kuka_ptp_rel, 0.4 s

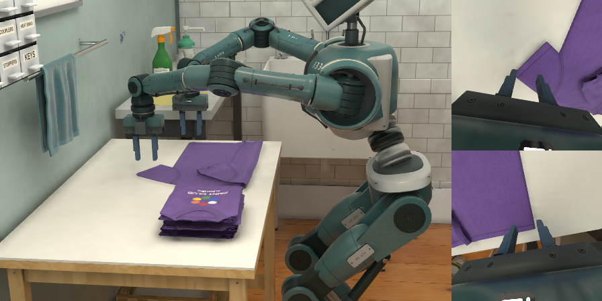R joints 110 31 -122 83 -70 72 -45, 531 -186 813, 0 0 -100, 100 0 0, 40. L joints 101 5 -121 44 -60 79 -58, 612 95 813, -1 0 -100, -100 1 1, 40. Torso joints 249. Base. Camera 114 1966 1406, 13 -95 -29, -99 -13 -2

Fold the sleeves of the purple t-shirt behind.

R: PTP_REL {A1 -2.54, A2 0.53, A3 -0.75, A4 -0.48, A5 -1.66, A6 -2.25, A7 -0.56}
L: PTP_REL {A1 -2.51, A2 -1.08, A3 -0.23, A4 -0.83, A5 -0.94, A6 -2.36, A7 0.55}
